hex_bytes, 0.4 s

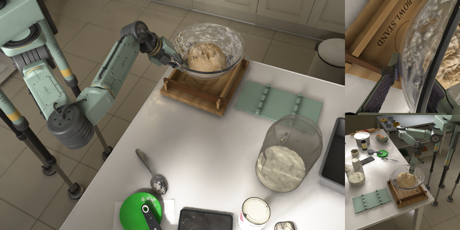R -14 801 808, 59 79 17, 75 -62 23, 8. Base. Camera 912, -5 81 59, 100 6 0

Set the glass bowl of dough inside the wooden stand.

8046E39267F47FE803FFF800800800
